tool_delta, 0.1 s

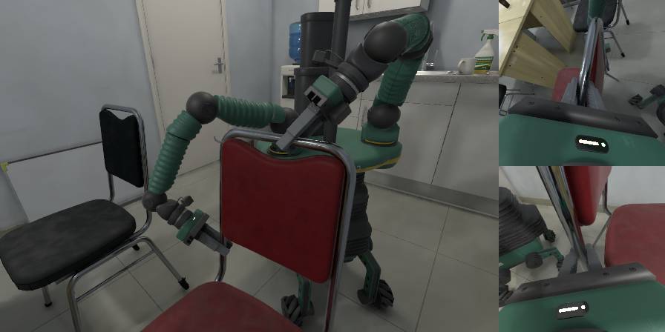R -86 515 578, 81 54 -22, -21 -9 -97, 22. L 74 167 494, -68 73 -4, 50 51 69, 22. Base. Camera 1029, -1 39 92, 100 3 0

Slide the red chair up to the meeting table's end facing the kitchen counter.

R493513491499499498478 L501486509502500501478 B500500500
